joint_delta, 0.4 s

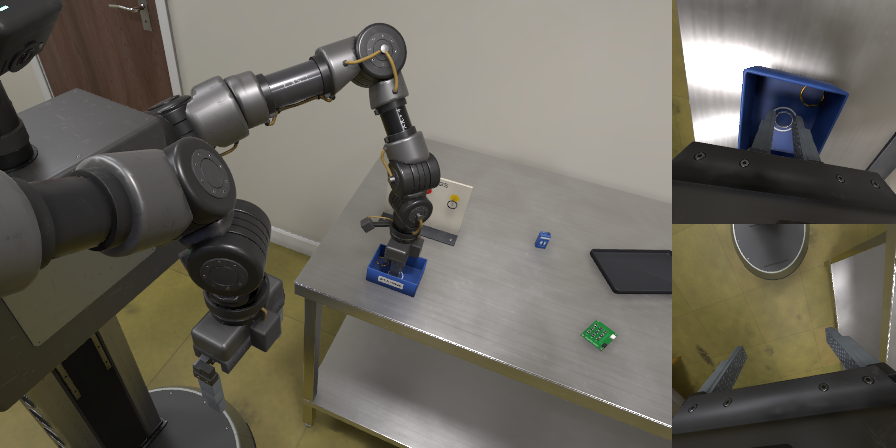R joints 135 -1 -108 113 -54 34 -153, 387 9 294, 0 0 -100, 0 100 0, 110. L joints -61 126 14 104 -36 5 136, 426 511 16, 0 0 -100, -8 100 0, 24. Torso joints 716. Base. Camera 614 -234 827, -32 67 -67, 88 47 6

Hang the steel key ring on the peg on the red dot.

R500501500501500500500500 L559506482526462503491495 B500500500
